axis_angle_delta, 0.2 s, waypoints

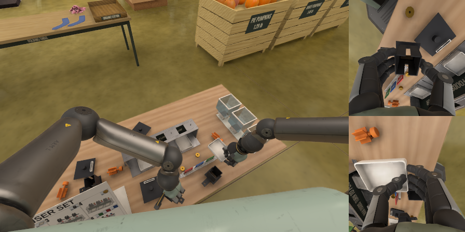R 370 -325 125, 13 7 -99, -87 -47 -14, 0, tips 0 -8 144, 23 8 146, 0 8 146, -23 8 146. L 253 -6 122, 0 0 -100, 66 75 1, 47, tips 0 34 145, 23 -31 147, 0 -31 147, -23 -31 147. Base. Camera 126 -12 863, 59 -7 -80, -12 -99 0

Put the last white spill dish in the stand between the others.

right position: 0.7 16.7 -1.4; rotation: 0.00 0.10 -0.99 5.0; thumb: 0.0 1.1 -0.6; index: 0.0 -0.6 -0.2; middle: 0.0 -0.6 -0.2; ring: 0.0 -0.5 -0.2
left position: -1.6 0.5 0.3; rotation: 0.02 0.02 1.00 3.5; gripper: 3.3; thumb: 0.0 -1.4 -0.3; index: 0.0 0.8 -0.1; middle: 0.0 0.8 -0.1; ring: 0.0 0.8 -0.1
base: 0.0 0.0 0.0
